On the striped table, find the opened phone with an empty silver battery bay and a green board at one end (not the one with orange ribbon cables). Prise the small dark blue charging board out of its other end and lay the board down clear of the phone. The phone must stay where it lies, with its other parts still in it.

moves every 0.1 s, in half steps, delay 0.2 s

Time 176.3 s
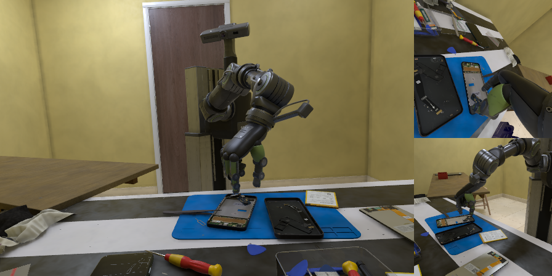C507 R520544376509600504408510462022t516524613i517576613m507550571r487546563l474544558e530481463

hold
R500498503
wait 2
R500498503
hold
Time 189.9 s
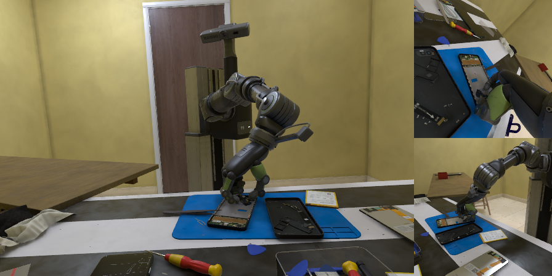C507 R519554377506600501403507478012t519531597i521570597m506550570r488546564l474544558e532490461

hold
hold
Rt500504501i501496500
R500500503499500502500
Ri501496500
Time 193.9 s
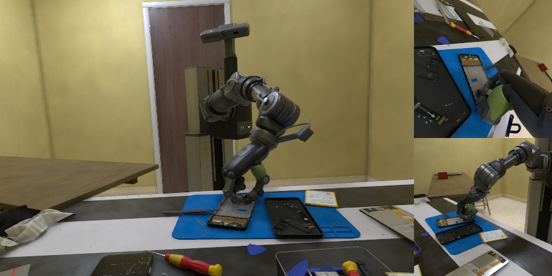C507 R519554378506600501403506478006t518534597i521563597m507550562r488547557l475545552e532489461

R500498500
R500496497
R500496497
R500496497
R499496494
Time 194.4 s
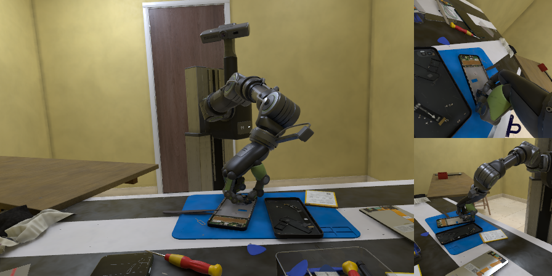C507 R519554377506600501403506478006t518534597i521563597m507550562r488547557l475545552e532490461

R499496494
R498494496
R497492498
R496492499
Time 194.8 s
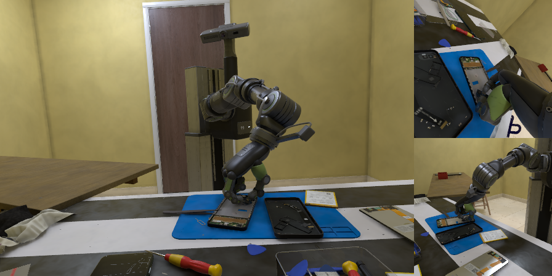C507 R519554376506600501403506478006t518534597i521563597m507550562r488547557l475545552e531492459

R494490501
R492490501
R493490503
R496492502
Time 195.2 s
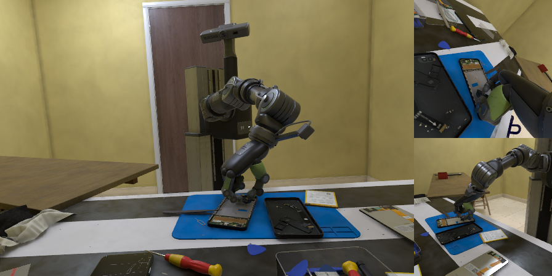C507 R518553375506600501403506478006t518534597i521563597m507550562r488547557l475545552e530493459

hold
hold
hold
R495496504500502500500
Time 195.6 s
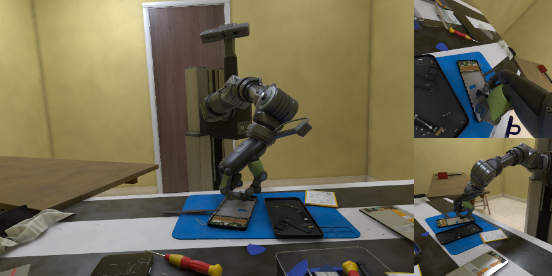C507 R518551375506600501403506478006t518534597i521563597m507550562r488547557l475545552e530492459

R491492506499504502500
R485490507499506502500
R480490508496508502500
R471494509496512502500
R467496511496514502500
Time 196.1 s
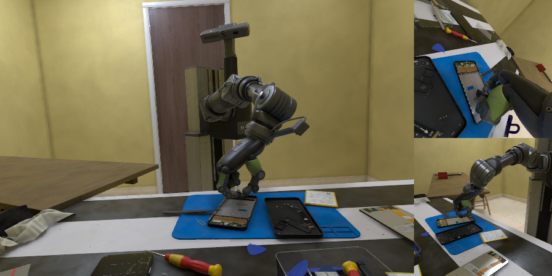C507 R516551375505600500402505480006t518534597i521563597m507550562r488547557l475545552e529491459

R464496513496516502500
R460498515495518504500
R458498514495518504500
R459500513495518504500
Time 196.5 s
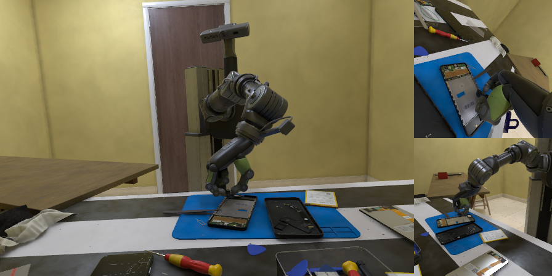C507 R509550377504600497401503489006t518534597i521563597m507550562r488547557l475545552e529488460

R459502513495518504500
R461504514495518504500
R464506513495516504500
R467508511495514504500
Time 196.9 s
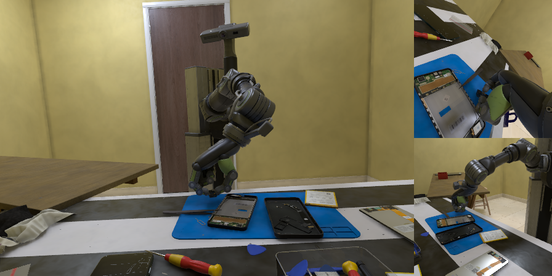C507 R501550379501600493400501502006t518534597i521563597m507550562r488547557l475545552e528487460

R474510509496512502500
R481508506497510500500
R487508505499506502500
R491508506499504502500
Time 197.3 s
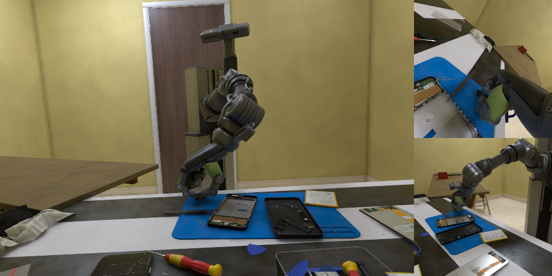C507 R494553381498599490401499512006t518534597i521563597m507550562r488547557l475545552e527487460

R495506504
R499504502
R500504503t502505498
R500504503
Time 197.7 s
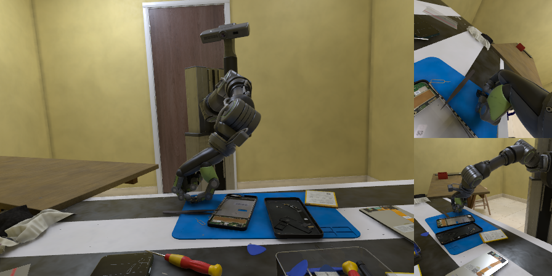C507 R492555382497599489401499516006t518534597i521563597m507550562r488547557l475545552e526488459

hold
hold
hold
hold
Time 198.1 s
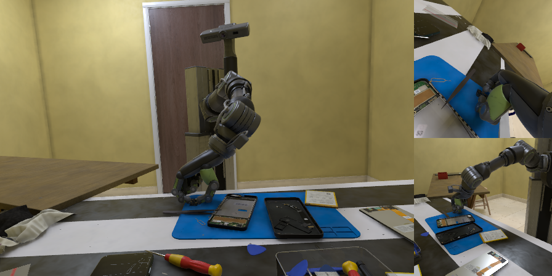C507 R492556382497599490401499516006t519534597i521563597m507550562r488547557l475545552e526489459

Rt500502499i500498500
R500500503t499500500i500499500
Rt500499500i500501500
Rt500498500i500502500
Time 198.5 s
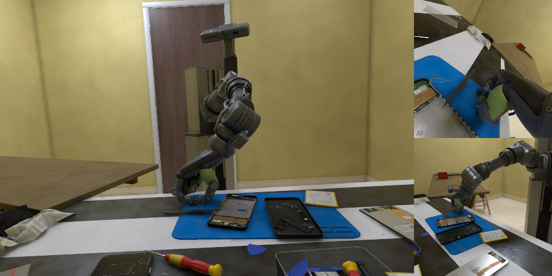C507 R492556382497599489401499516006t519534597i521563597m507550562r488547557l475545552e526489459

Rt500497501i500503500
Rt500496501i499503500
Rt500491500i498510501m500500503r500500502l500500501
R502498501t500483501i498514500m500500505l500500503
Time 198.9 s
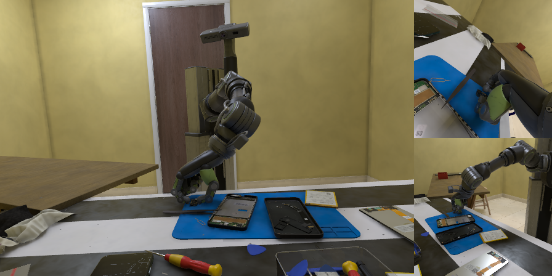C507 R492556382497599489401499516008t519533597i521565597m507550562r488547557l475545552e526489459

Rt500484500i499513500m500500506r500498503l500499502
Rt499484501m500500505r500498503l500498503
Rt499489500i500503500r500499503
Rm500500502r500501504l500500503
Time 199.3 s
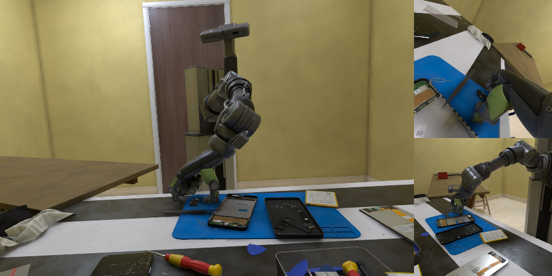C507 R492556382497599489401499516028t519520597i519579597m507550568r488546559l474544554e526489459

Rt499494498
Rt499495498l500501502
R502504501t499496497
Rt499497497
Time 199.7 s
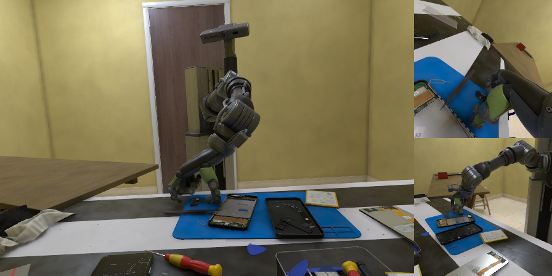C507 R492555382497599489401499516034t519514599i520580597m506550570r488546563l474544557e526488459

R502502501t499498497
R500498503t499498497
R500492503t499499497
R499484502
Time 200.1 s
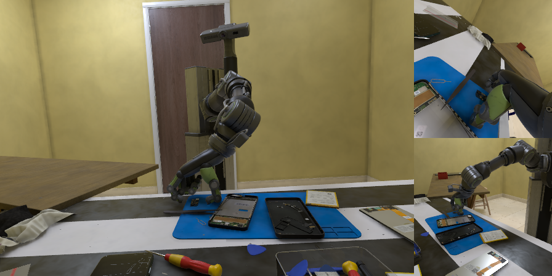C507 R492555381497599489401499516033t518515599i520580597m506550570r488547564l474544558e526488459

R503476502t500501498
R511474505t500503499
R525476506501504498500
R539478508502506497500
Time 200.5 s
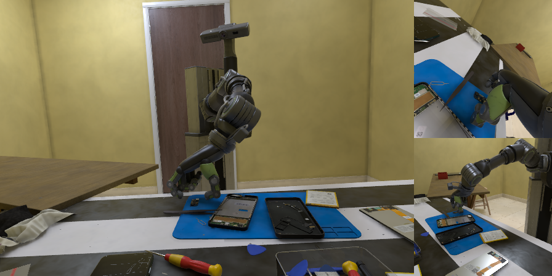C507 R492552382497599490401499516031t518518598i520580597m506550570r488547564l474544558e526487459

R550484509502508497500
R563490511503510495500
R566494510503512495500
R562498510503510495500
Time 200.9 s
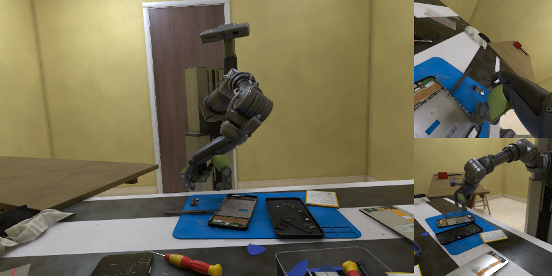C507 R501549383499600491402500520029t518520598i520580597m506550570r488547564l474544558e528487460

R552498510503508495500
R543498509502508497500
R529498508
R514500505501502498500
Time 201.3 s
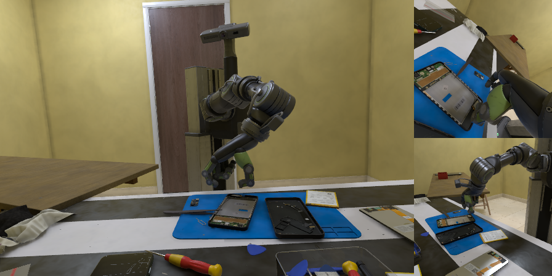C507 R513548384501600493404503527029t518520598i520580597m506550570r488547564l474544558e530492459

hold
hold
R498498503
hold
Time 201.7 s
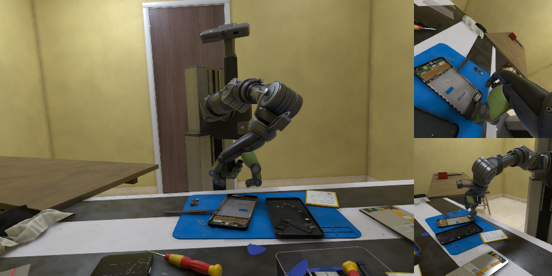C507 R516548385502600494404503529029t518520598i520580597m506550570r488547564l474544558e530494459

hold
R498496503498500503500t500498501i499503501
R495496504495498507500t499492508i498508507
R493496503494498505500t498489514i497511513
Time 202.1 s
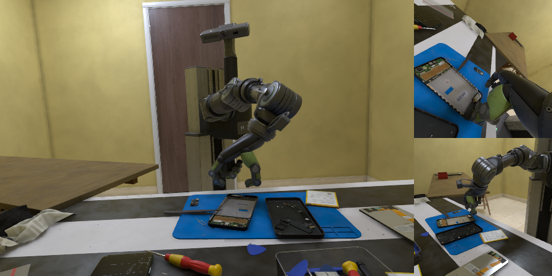C507 R516548385502600494404503529029t518520598i520580598m506550570r488547564l474544558e530494459

R495496504494498505500t498488513i498508511
R492498504495498507500
R494496505494498508500t500496503i500501501
R492496504494498508500
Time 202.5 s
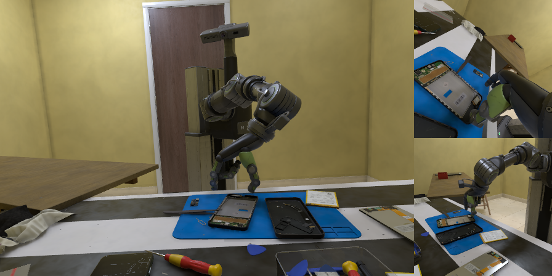C507 R514548385498600490404500527047t516508611i516593610m506550570r488547564l474544558e532491460

R495496504493498507500
R492496504494498505500
R494496505495498507500
hold
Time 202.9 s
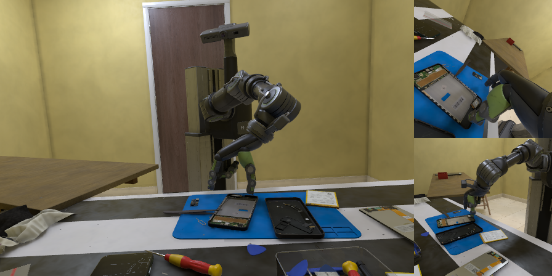C507 R513548385493599486404497526050t516505613i516594611m506550570r488547564l474544558e535488462

R499498502499500502500
R499498502
hold
hold
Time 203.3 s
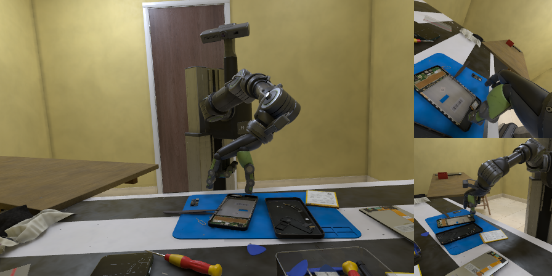C507 R512548385491598485403495526050t516505613i516594611m506550570r488547564l474544558e537487464

R499502502
R497508500
R496512499
R497510500
R498506503
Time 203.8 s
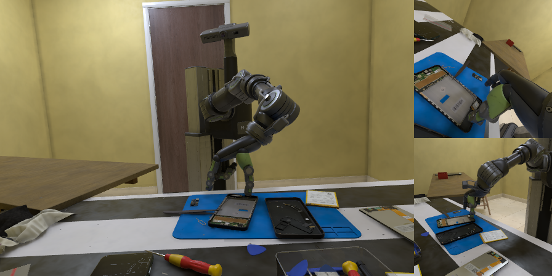C507 R511549385491598485403495526050t516505613i516594611m506550570r488547564l474544558e537488463

R497502505
R494500505
R494500505
R494500505
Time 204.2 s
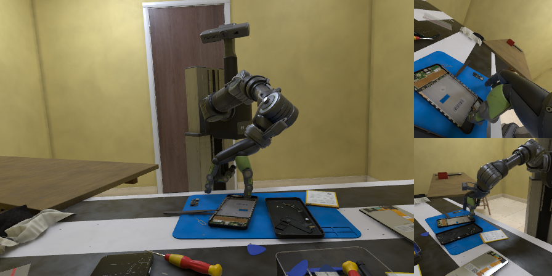C507 R511550385491598484403495526051t516505613i516594611m506550570r488547564l474544558e536488463

R494500505
R493500507
R493500507
R494500505t500503500
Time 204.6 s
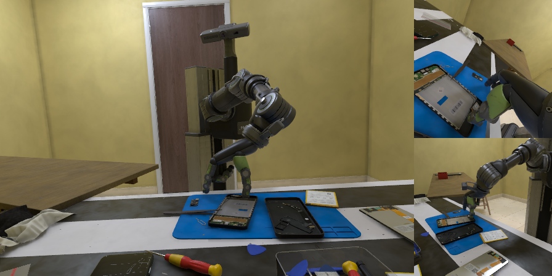C507 R510550386491598484403495526052t516503613i516594611m506550570r488547564l474544558e537487463

R494500505
R495500504t500504500
R495500504t499504501
hold
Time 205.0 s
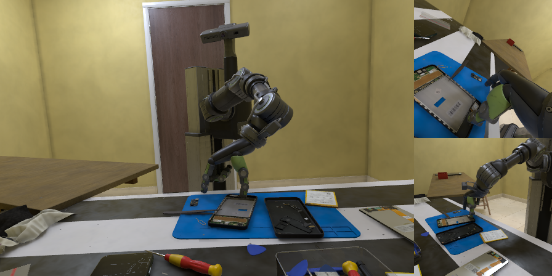C507 R508550387491598484403495526052t516504613i516594611m506550570r488547564l474544558e537486464

hold
hold
hold
R499500502t500503500
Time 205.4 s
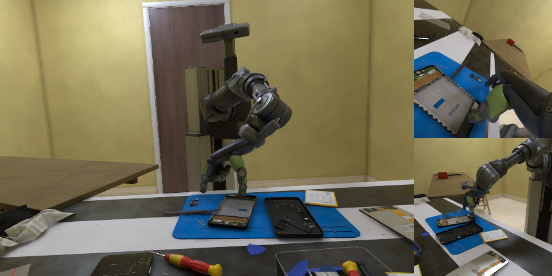C507 R508550387491598484403495526051t516505614i516594611m506550570r488547564l474544558e537485464

R499498502t500503500
R498498503
R497498505
R494498505
R492498504
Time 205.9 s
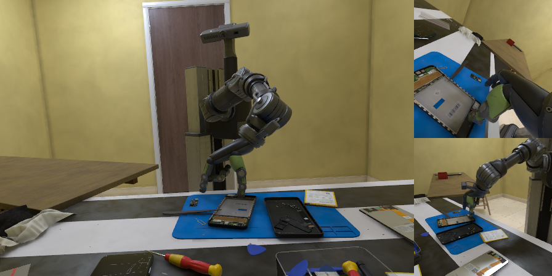C507 R508550387491598485403495526049t516506614i516594611m506550570r488547564l474544558e537485464

R491498506
R489498505t501501500
R489498505
R489498505
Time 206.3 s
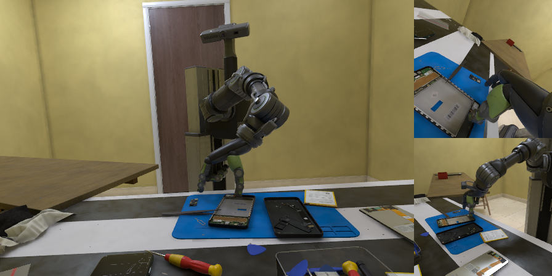C507 R507550387491598485403495526049t516506614i516594611m506550570r488547564l474544558e537484465

R489498505t500500499
R489498505
R489498505t500499500
R492498504
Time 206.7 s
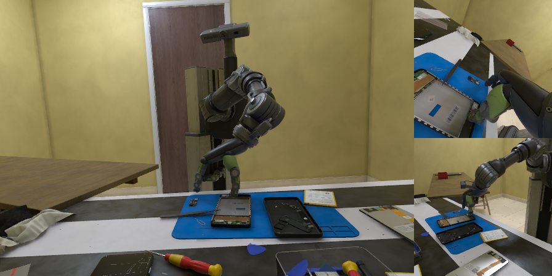C507 R504550388491598485403495526049t516506613i516594611m506550570r488547564l474544558e537483465

R493498503
R495498504
hold
R499498502
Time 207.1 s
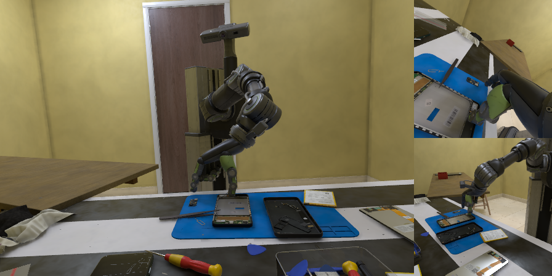C507 R502550389491598485403495526051t516505613i516594611m506550570r488547564l474544558e536483465

hold
hold
hold
R503498502
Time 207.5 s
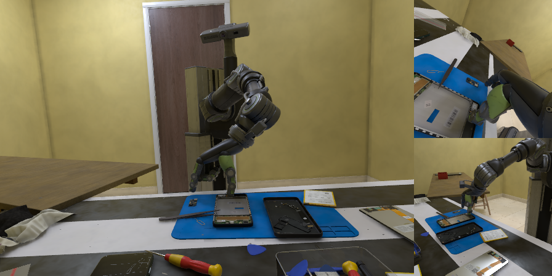C507 R502550389491598485403495526051t516505613i516594611m506550570r488547564l474544558e536483465

R506496502
R509494501
R506490502
R499486502
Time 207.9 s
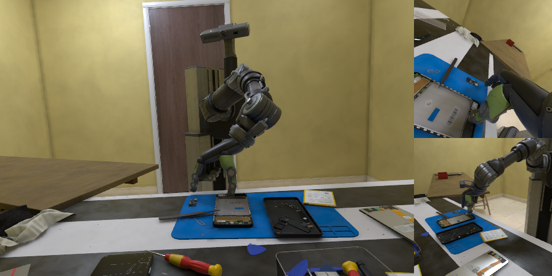C507 R503550389491598485403495526050t516505613i516594611m506550570r488547564l474544558e536483465

R490484503
R482490504
R477494505
R475500504
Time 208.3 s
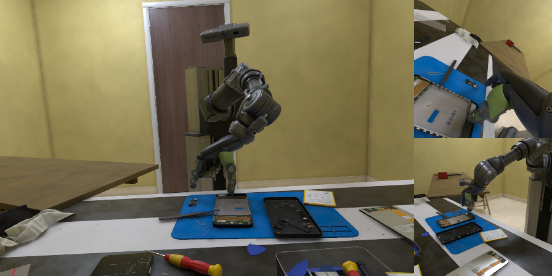C507 R502548389491598485403495526050t516505613i516594611m506550570r488547564l474544558e536482465

R478502504
R485506504
R492506504
R496506502
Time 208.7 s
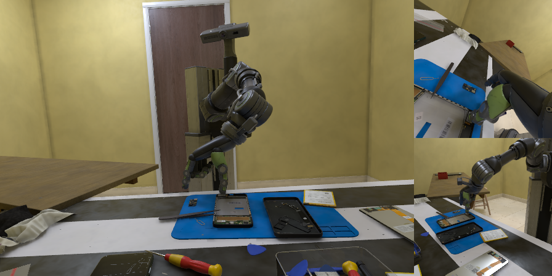C507 R497548389491598485403495526050t516505613i516594611m506550570r488547564l474544558e535481465

R499506502
hold
hold
hold
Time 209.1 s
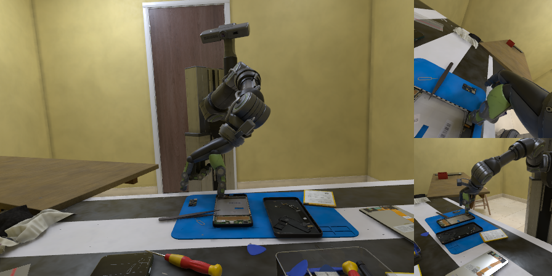C507 R496549389491598484403495526051t516504613i516594611m506550570r488547564l474544558e535481465

R502496501t500495500i501505499
R503490502t500492500i501506498
R508474503t500492500
R513460509t500497500
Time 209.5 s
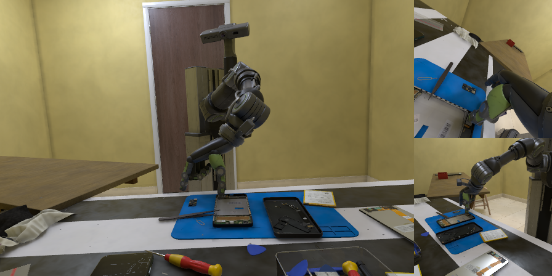C507 R496549389491598485403495526054t516502613i517597610m506550570r488547564l474544558e535481465

R518452516
R522452518
R516468512t500501500
R508486506
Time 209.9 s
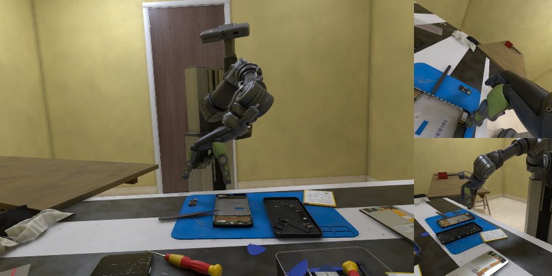C507 R499543391491598484403495526060t516497613i517597610m506550570r488547564l474544558e536477467

hold
hold
hold
R500478507493500500500
